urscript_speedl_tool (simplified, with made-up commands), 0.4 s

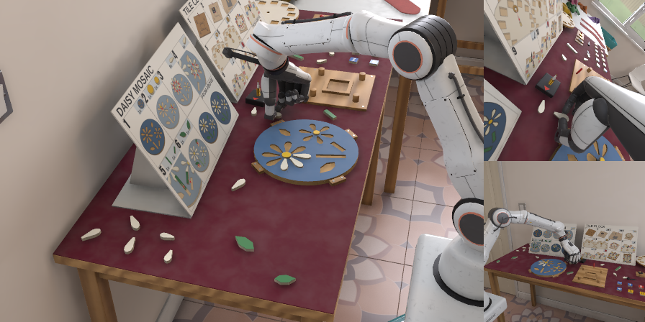R 66 965 1454, -6 99 -12, 45 13 89, 3, tips 25 47 156, 26 80 157, 9 62 104, -14 57 92, -30 56 84. Base. Camera 969, -2 61 79, 100 3 0

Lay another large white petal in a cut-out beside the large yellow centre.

speedl(in_tool([-0.045, -0.058, -0.076, -0.03, -0.04, -0.38]), a=5)
rq_move(255)
set_thumb([0.000, 0.000, 0.000])
set_index([0.000, 0.000, 0.000])
set_middle([0.000, 0.000, -0.009])
set_ring([-0.002, 0.003, -0.006])
set_little([-0.001, 0.002, -0.006])
set_base([0.000, 0.000, 0.000])
